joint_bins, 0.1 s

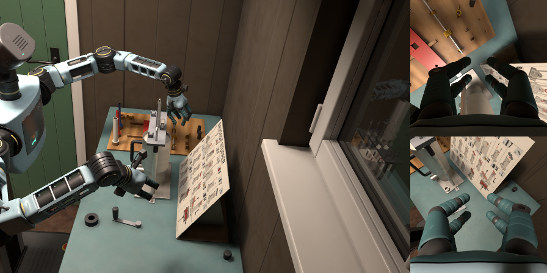R joints 83 74 -57 98 -70 75 -114, 534 -291 1079, 46 54 -71, 76 -64 0, 28, tips 19 -22 131, 19 22 131, -19 22 131, -19 -23 131. L joints 108 34 -104 66 -86 81 0, 640 246 980, 27 5 -96, 83 -52 21, 26, tips 19 21 131, 19 -21 131, -19 -21 131, -19 21 131. Torso joints 614. Base. Camera 571 -1144 1870, 11 82 -57, 99 -4 13

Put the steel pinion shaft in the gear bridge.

128 128 128 128 128 128 128 65 128 128 128 128 128 128 128 128 128 128 128 128 121 137 126 130 128 123 142 59 128 128 128 128 128 128 128 128 128 128 128 128 128 128 128 128
